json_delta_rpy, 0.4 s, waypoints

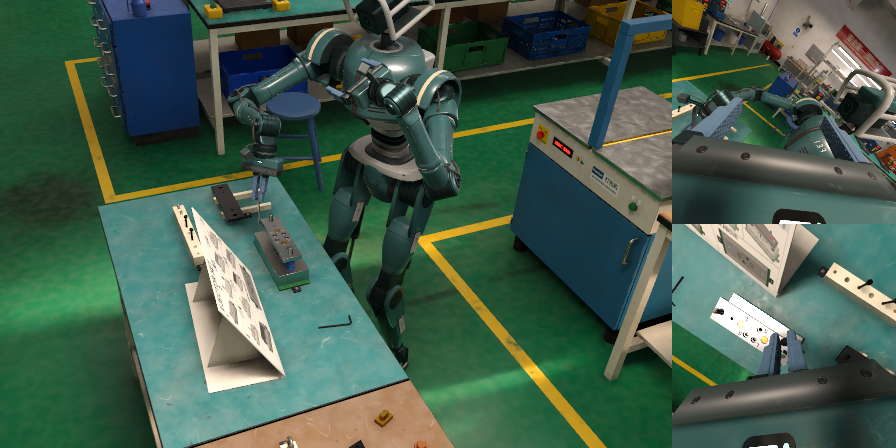R 513 -43 206, 34 14 -93, 37 -93 -1, 11. L 375 162 608, -20 -97 -11, -90 14 41, 110. Base. Camera 1634 1284 1367, -60 -54 -59, -69 72 4

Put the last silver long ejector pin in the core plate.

{"right": {"position": {"x": -28.7, "y": 75.5, "z": 9.8}, "rotation": {"roll": 0.1, "pitch": 0.1, "yaw": 9.0}, "grip": 0.00}, "left": {"position": {"x": -0.1, "y": 0.1, "z": -0.2}}, "base": {"forward": 0.1, "left": 0.1, "turn_left": 0.0}}
